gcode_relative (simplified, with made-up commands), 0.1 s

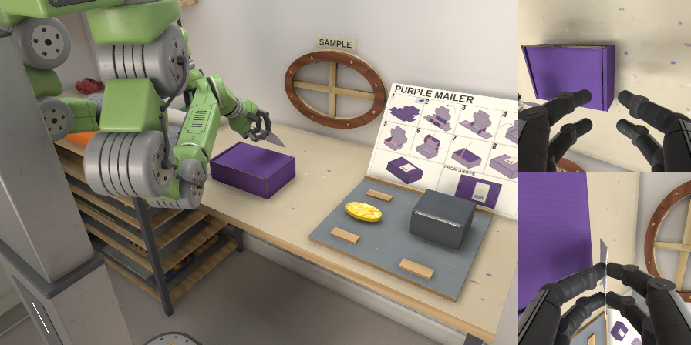R 533 -47 184, 72 1 -70, 70 1 72, 0, tips 19 -3 146, 18 8 146, -18 7 146, -18 -5 145. L 506 153 204, 11 -31 -94, 1 95 -31, 28, tips 18 22 147, 18 -22 147, -18 -22 147, -18 22 147. Base. Camera -288 -741 682, 65 56 -51, 63 -78 -7

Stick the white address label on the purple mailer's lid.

T1 G91 G1 X-2.6 Y3.9 Z-1.4 A0.3 B-1.3 C0.0 S0.0
T2 G91 G1 X-0.4 Y0.1 Z0.2 A0.0 B0.0 C0.0 S27.9
